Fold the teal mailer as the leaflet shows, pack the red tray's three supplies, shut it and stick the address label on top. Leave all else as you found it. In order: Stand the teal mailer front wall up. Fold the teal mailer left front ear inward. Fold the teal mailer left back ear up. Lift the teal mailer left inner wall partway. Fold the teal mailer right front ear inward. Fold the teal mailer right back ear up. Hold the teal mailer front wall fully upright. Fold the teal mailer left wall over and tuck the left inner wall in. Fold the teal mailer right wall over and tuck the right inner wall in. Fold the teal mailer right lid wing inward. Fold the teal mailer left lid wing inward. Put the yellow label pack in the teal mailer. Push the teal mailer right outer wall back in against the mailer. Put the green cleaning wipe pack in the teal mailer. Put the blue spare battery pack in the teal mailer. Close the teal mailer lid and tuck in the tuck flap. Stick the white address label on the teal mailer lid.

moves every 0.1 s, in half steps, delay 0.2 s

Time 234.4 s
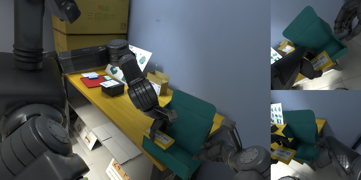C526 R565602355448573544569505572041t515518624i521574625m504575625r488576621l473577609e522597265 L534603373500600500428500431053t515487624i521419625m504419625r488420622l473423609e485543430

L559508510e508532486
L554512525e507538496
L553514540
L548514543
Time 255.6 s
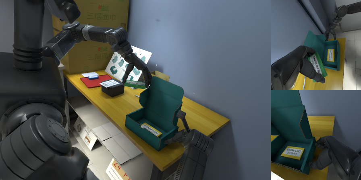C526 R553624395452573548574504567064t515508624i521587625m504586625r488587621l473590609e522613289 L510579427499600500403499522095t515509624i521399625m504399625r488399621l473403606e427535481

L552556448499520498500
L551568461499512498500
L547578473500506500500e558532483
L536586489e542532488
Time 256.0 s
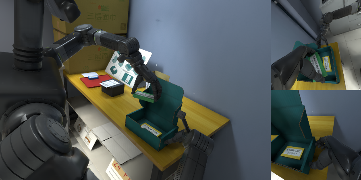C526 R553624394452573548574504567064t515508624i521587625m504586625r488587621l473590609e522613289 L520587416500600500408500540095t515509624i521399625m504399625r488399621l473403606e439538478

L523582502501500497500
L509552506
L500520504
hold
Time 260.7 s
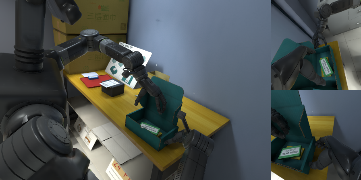C526 R553624394452573548574505567064t515508624i521587625m504586625r488587621l473590609e522613289 L524596415500600500408500540096t515515622i520396625m504391624r488390620l472393600e443541477

L434448572498476501500e411496523
L434454584500474500500e401502522
L435464588501476502500e405510517
L444480594501480502500e412526515
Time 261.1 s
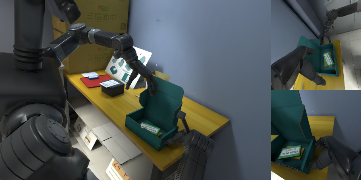C526 R553624394452573548574504567064t515508624i521587625m504586625r488587621l473590609e522612289 L512581426500600500404500528096t515515622i520396625m504391624r488390620l472393600e426537481

L452490601501482502500e419532511
L457502605501484502500e426536506
L460504610501484502500e427536504
L461506607500484500500e433534499
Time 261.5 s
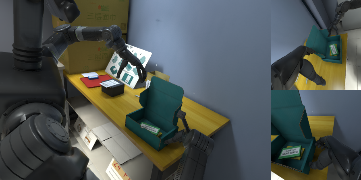C526 R553624395452573549574504567064t515508624i521587625m504586625r488587621l473590609e522612289 L500577445500600500401501513096t515515622i520396625m504391624r488390620l472393600e407541485

L458506607500484500500
L457508605501484502500
L456510606501484502500
L452512604500484500500
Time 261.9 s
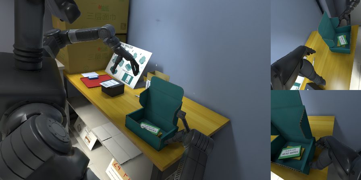C526 R553624395452573548574504567064t515508624i521587625m504586625r488587621l473590609e522612289 L491578471500600499400500500096t515515622i520396625m504391624r488390620l472393600e390550484

L448514601502484499500
L445516596503484501500
L442516596501484502500
L440516597500484500500
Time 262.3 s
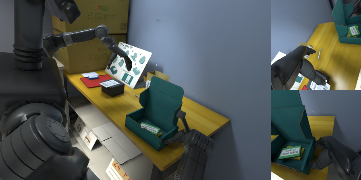C526 R553624395452573548574504567064t515508624i521587625m504586625r488587621l473590609e522612289 L482581490500600499400500490096t515515622i520396625m504391624r488390620l472393600e383555483

L440518597502484499500
L440518597503484501500
L441518594501484502500
L440518592500484500500
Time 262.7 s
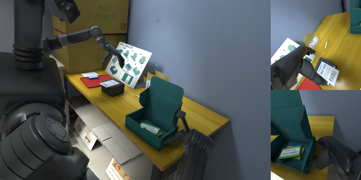C526 R553624395452573548574504567064t515508624i521587625m504586625r488587621l473590609e522612289 L470585510500600499402500479096t515515622i520396625m504391624r488390620l472393600e376559480

L440520589502484499500
L437524587503484501500
L434526584501484502500
L436528578500484500500
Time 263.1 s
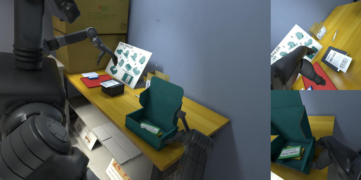C526 R553624395452573548574504567064t515508624i521587625m504586625r488587621l473590609e522612289 L456591532500600499406500467096t515515622i520396625m504391624r488390620l472393600e374560479

L435530574502484499500
L433532570503484501500
L432532569503484501500
L432534569501484502500
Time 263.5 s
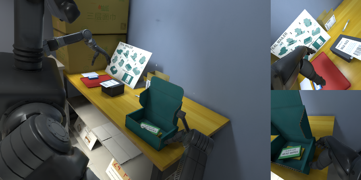C526 R553624395452573548574504567064t515508624i521587625m504586625r488587621l473590609e522612289 L444597547501600499409500458096t515515622i520396625m504391624r488390620l472393600e374560479

L438530563501486502500
L459518540
L482504513502496499500
hold
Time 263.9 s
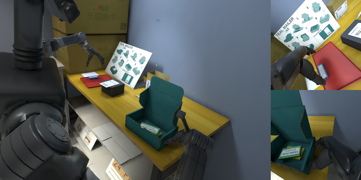C526 R553624395452573548574504567064t515508624i521587625m504586625r488587621l473590609e522612289 L429605563500600499415499447096t515515622i520396625m504391624r488390620l472393600e379560481

hold
L501496497
hold
hold
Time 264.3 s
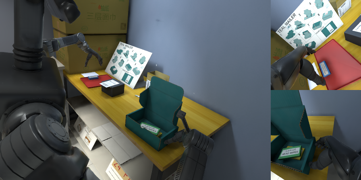C526 R553624395452573548574504567064t515508624i521587625m504586625r488587621l473590609e522612288 L428605564500600500416500446096t515515622i520396625m504391624r488390620l472393600e378560481

L502496496
hold
L501496494
hold
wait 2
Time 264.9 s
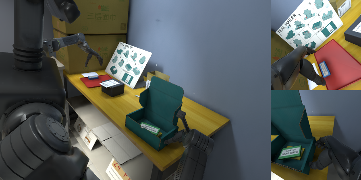C526 R553624395452573548574504567064t515508624i521587625m504586625r488587621l473590609e522612289 L429605563500600500416500447096t515515622i520396625m504391624r488390620l472393600e378560481

hold
Lt500499501
Lt500498501i501498499m500501500r500501500
Lt500497501m500502501r500502501l500502502
Lm500503501r500502501
Li500497499m500502501r500502501
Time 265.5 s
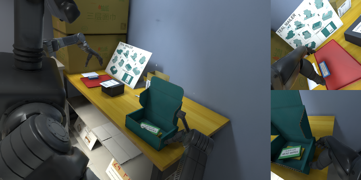C526 R553624395452573548574504567064t515508624i521587625m504586625r488587621l473590609e522612289 L429605563500600500416500446096t515515622i521396625m504391624r488391620l472393600e378560481

hold
hold
hold
hold
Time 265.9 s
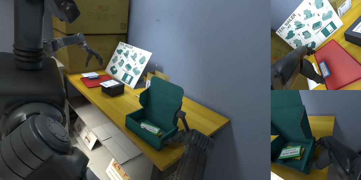C526 R553624395452573548574504567064t515508624i521587625m504586625r488587621l473590609e522612289 L429605563500600500416500446096t515512623i521397625m504394625r488393621l472395602e378560481

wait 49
L497544502500502500500t500494502i500504501m500504500r500505500l500503502
L496590505500504500500m500505500l500504502
L494610506m500505500r500505500
L498594501t500495501i500496499m500499500l500502501
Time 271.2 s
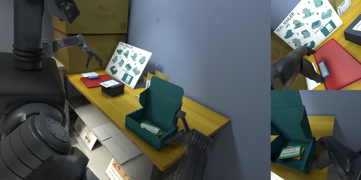C526 R553624395452573548574504567064t515508624i521587625m504586625r488587621l473590609e522612289 L428614564500600499415500448094t515508624i521402627m504397625r488397622l472398604e380561482

L498570497t500491501i500497499m500500501
L498546497t500501500m500502500l500499500
L499520498t500498501i500499500l500501500
Lt500505499i500499499m500500499l500499500
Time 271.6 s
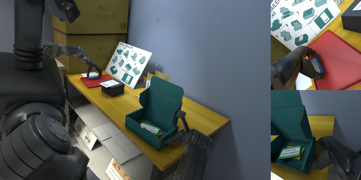C526 R553624395452573548574504567064t515508624i521587625m504586625r488587621l473590609e522612289 L428629564500600499415500448087t515501625i521401626m504398626r488399622l472400604e382563483

Lt500499500i500501500m500499500l500501500
Lt500493501i500504501m500501500
Lt501486502i500507502m500504501
Lt500504499i500499499m500501500
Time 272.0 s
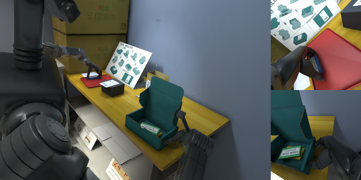C526 R553624395452573548574504567064t515508624i521587625m504586625r488587621l473590609e522612288 L428631565500600500415500448087t515502626i521401626m504399625r488399622l473403606e383564483

Lt500509498
L500494496
hold
hold
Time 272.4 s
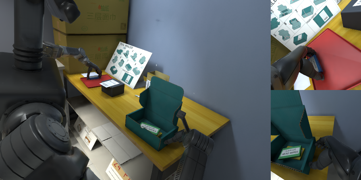C526 R553624395452573548574505567064t515508624i521587625m504586625r488587621l473590609e522612289 L428631565500600500415500448088t515504625i521401625m504401625r488399622l473404606e383564483

hold
Lt500497500i500504500m500503500r500503500l499503502
Lt500495500i500506500m500505500r500505500l499505502
Li500506500m500505500r500505500
Lt500496500i500506500m500505500r500505500l500504501
Lt500496500i500506500m500505500r500505500l500508501
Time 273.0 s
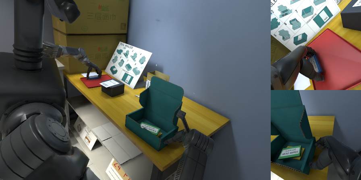C526 R553624395452573548574504567064t515508624i521587625m504586625r488587621l473590609e522612289 L428631564500600500415500448084t515503625i521405625m504403625r488402621l473407608e383564483

Lt500496500i500506500m500505500r500505500
Lt500496500i500506500m500505500r500505500l500506500
Lt500501500i500501500m500505500r500505500l500505500
Lt500499500i500501500m499500500r500506500l500502500
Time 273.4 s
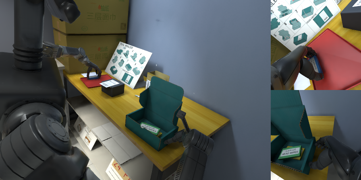C526 R553624395452573548574504567064t515508624i521587625m504586625r488587621l473590609e522612289 L428631564500600500415500448073t515498624i521411625m504410625r488409621l473416609e383564483

Lt500492501i500504501m500501500r500506500l500497500
Lt500483501i500508501m500501500r500501500
Lt501480500i500510500m500504500r500502500
Lm500505499r500504500
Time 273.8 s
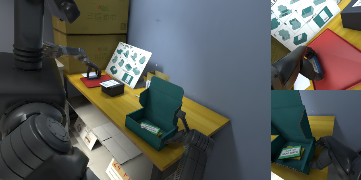C526 R553624395452573548574504567064t515508624i521587625m504586625r488587621l473590609e522612289 L428631564500600500415500448072t515499624i521413625m504412625r488413622l473418609e383564483

Lt499484499m501510499l500501500
Lt498484499i500501500m501512499l500502500
Lt497484499r501506500
hold
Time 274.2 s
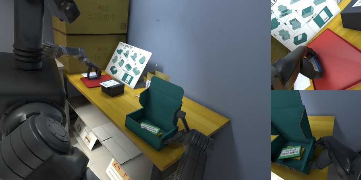C526 R553624395452573548574504567064t515508624i521587625m504586625r488587621l473590609e522612289 L428631564500600500415500448063t517494625i521422625m503410625r487411622l473418609e383564483

Lt496484499m501511499
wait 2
L499460498
L501424494
L512408485500502500500
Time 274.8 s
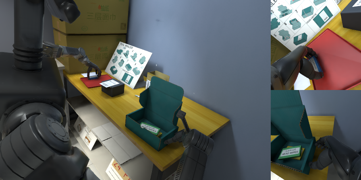C526 R553624395452573548574504567064t515508624i521587625m504586625r488587621l473590609e522612289 L428631564500600500415500448063t516494625i521422625m504410625r487411622l473418609e383564483

L525412472500506500500
L543422456500510500500
L557430441500514500500
L566434432500516500500
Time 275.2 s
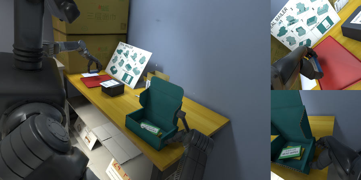C526 R553624395452573548574504567064t515508624i521587625m504586625r488587621l473590609e522612288 L432613561500600500413500450063t516494625i521422625m504410625r487411622l473418609e377561481

L568434431500516500500
L567436430500514500500
L567440427500516500500
L566446421500516500500
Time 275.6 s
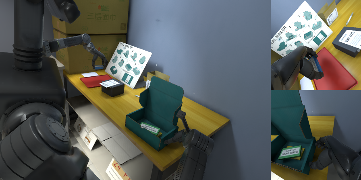C526 R553624395452573548574505567064t515508624i521587625m504586625r488587621l473590609e522612289 L443602550500600500409500459063t516494625i521422625m504410625r487411622l473418609e375561480

L564454417500516500500
L561460412499516498500t496483499i499500500r502506500
L559468409499516498500
L558472404498516501500
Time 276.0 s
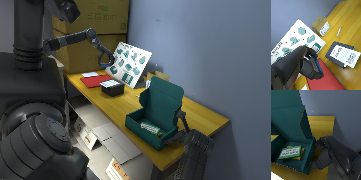C526 R553624395452573548574505567064t515508624i521587625m504586625r488587621l473590609e522612289 L457591534500600501405500469063t516494625i521422625m504410625r487411622l473418609e376560480

L557474403498514501500
L558474404500514500500
Re500500500 L557476403499516498500e524486508
L556476401499516498500
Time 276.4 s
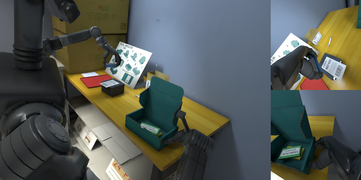C526 R553624395452573548574504567064t515508624i521587625m504586625r488587621l473590609e522612289 L469586516500600500402500479063t514494625i521422625m504410625r488411622l473418609e378559481

L554474402500516500500
L552478399500516500500
L550480400500514500500
L547482395500514500500
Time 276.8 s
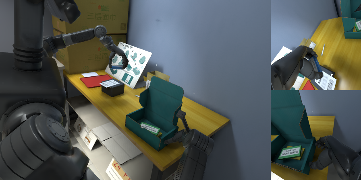C526 R553624395452573548574504567064t515508624i521587625m504586625r488587621l473590609e522612289 L481581496500600500400500490063t514494625i521422625m504410625r488411622l473418609e384556483

L543484395500516500500t499483499e547478511
L539486393499516498500e548476508
L538486391499516498500e553474505
L537488389500516500500
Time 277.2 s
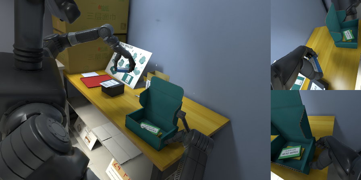C526 R553624395452573548574504567064t515508624i521587625m504586625r488587621l473590609e522612289 L491578475500600501400500501063t514494625i521422625m504410625r488411622l473418609e393553485

L535488391500516500500
L535492391498514501500
L538496396499516498500e575476495
L543504400499520498500e581476489
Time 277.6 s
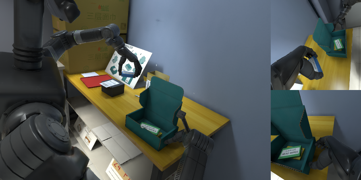C526 R553624395452573548574504567064t515508624i521587625m504586625r488587621l473590609e522612289 L499576453500600500401500512063t515494625i521422625m504410625r488411622l473418609e405548486

L551512404500524500500e588480485
L557522410500526500500
L562532414500526500500
L557542426499522498500
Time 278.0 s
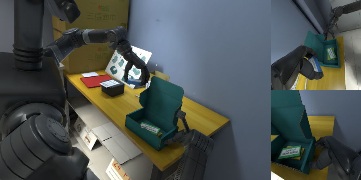C526 R553624395452573548574504567064t515508624i521587625m504586625r488587621l473590609e523612289 L510578430500600500404500528063t515494625i521422625m504410625r488411622l473418609e427543483

L555554437499518498500
L548566453499512498500e562522478
L544576465
L533582484501504497500
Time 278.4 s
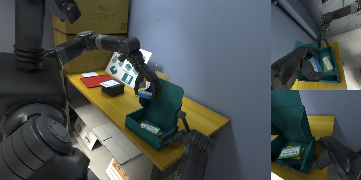C526 R553624394452573548574504567064t515508624i521587625m504586625r488587621l473590609e522612288 L522588415499600500409499542063t515494625i521422625m504410625r488411622l473418609e444546478

L521580499
L509552504
L501518502
hold
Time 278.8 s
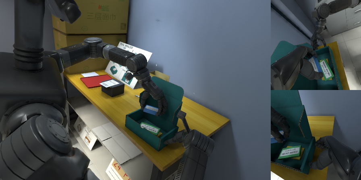C526 R553624394452573549574504567064t515508624i521587625m504586625r488587621l473590609e522612288 L528603412500600500410500545063t515494625i521422625m504410625r488411622l473418609e448552476

hold
hold
hold
hold
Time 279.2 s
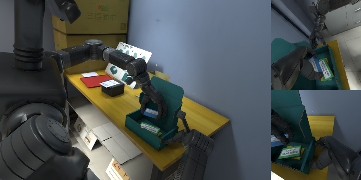C526 R553624394452573549574504567064t515508624i521587625m504586625r488587621l473590609e522612288 L528606412500600500410500544063t515494625i521422625m504410625r488411622l473418609e449554476

L497498502
hold
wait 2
L498530497500498500500
L497562495500496500500
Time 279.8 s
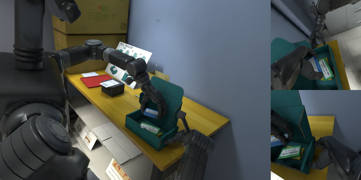C526 R553624394452573549574504567064t515508624i521587625m504586625r488587621l473590609e522612288 L528606413500600500410500544063t515494625i521422625m504410625r488411622l473418609e448554477

L495578496e508536497
L497568499500498500500e504530500
L497550499e505524497
L497532499
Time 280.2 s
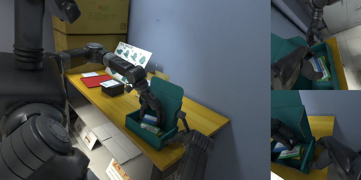C526 R553624394452573548574505567064t515508624i521587625m504586625r488587621l473590609e522612289 L528618412500600500410500543063t515494625i521422625m504410625r488411622l473418609e449560476

L497514499
Lt500483499r500506500
hold
hold
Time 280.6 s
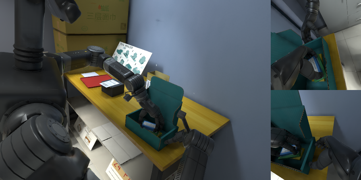C526 R553624394452573549574504567064t515508624i521587625m504586625r488587621l473590609e522612288 L528624412500600500409500542063t515494625i521422625m504410625r488411622l473418609e450563476

Lt499492500m501505500r500503500
Lt499500500m500501500r501500500
Lt499501500i500499500m500499500r500499500l500499500
Lt499501500i500498500m500498500r500498500l500498500
Lt500502500i500497500m500498500r500498500l500497500
L500498500t500503500i500496500m500497500r500497500l500497500
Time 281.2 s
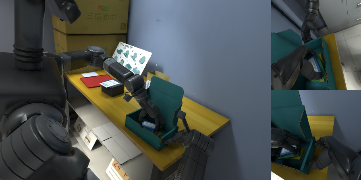C526 R553624394452573549574504567064t515508624i521587625m504586625r488587621l473590609e522612288 L528624412500600500409500542067t515497625i521421625m503408625r488409622l473416609e450563476

Lt500508500i500485500m500492500r500492500l500492499
Li500483500l500490497
Lt500503500m501497500r500496500
Lm501501500l500495498
hold
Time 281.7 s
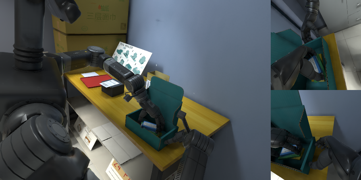C526 R553624394452573549574504567064t515508624i521587625m504586625r488587621l473590609e522612288 L528624412500600500409500542085t515504625i521407626m503401626r488402622l473407608e450563476

hold
Ll499498499
hold
L497486499
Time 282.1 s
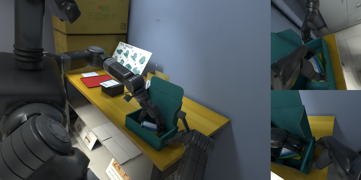C526 R553624394452573549574504567064t515508624i521587625m504586625r488587621l473590609e522612288 L528624412500600500409500542086t515503625i521402626m504402626r488402622l473402606e450563476

L497466499
L498440501
L498418501
L499426498
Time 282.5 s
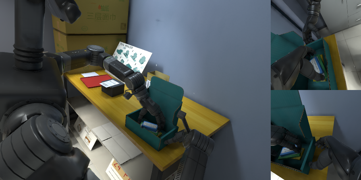C526 R553624394452573549574504567064t515508624i521587625m504586625r488587621l473590609e522612288 L528620412500600500409500542086t515503625i521402626m504402626r488402622l473404606e450562476

L499458498
hold
hold
hold
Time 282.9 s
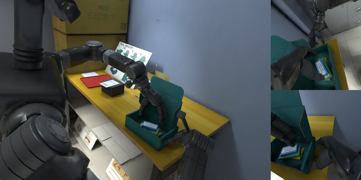C526 R553624394452573549574504567064t515508624i521587625m504586625r488587621l473590609e522612288 L528609412500600500409500542086t515503625i521402626m504402626r488402622l473404606e449556476

R510488482 L496462498500484500500t500498500i500502500m500502500r500502500l500503501e502472496
R519476462500502500500 L495428496500468500500t500496500i500504500m500504500r500505500l500505502e501452494
R520464452500510500500 L497408495500460500500i500504500m500504500l500506502e506440487
R509460454500518500500 L499412494500460500500t500497500i500504500m500505500r500505500l499505501
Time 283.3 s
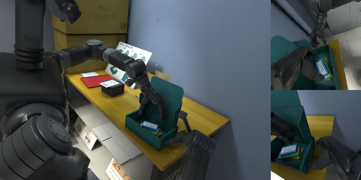C526 R555623392452573549575505567064t515508624i521587625m504586625r488587621l473590609e523612288 L528604412500600500407500536084t515502625i521404626m504403626r488403622l473407608e449554476

R503460456500520500500 L501412494500462500500t500497500i500504500m500505500r500505500l499503500
R501456457500520500500 L503412493500462500500t500497500i500504500m500505500r500505500l499500499
R502456458500520500500 L506412491500460500500t500497500i500504500m500505500r500505500l499498498
R502458461500520500500 L508412490501460502500t500497500i500504500m500505500r500505500l499497498e519432459
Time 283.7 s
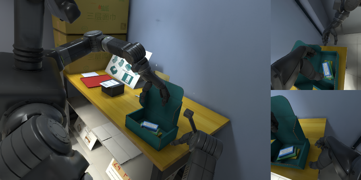C526 R557615383458573554582504557064t515508624i521587625m504586625r488587621l473590609e522608279 L528586411500600499400500508074t515498625i521409626m504409626r488410622l473417611e450542473

R500472474500514500500 L512418490503462501500t500497500i500504500m500505500r500505500
L522424486502460499500t500497500i500504500m500505500r500505500l500503499
L538444478500460500500t500496500i500504500m500505500r500505500l500505500
L557460474500462500500i500504500m500505500r500505500l500506500
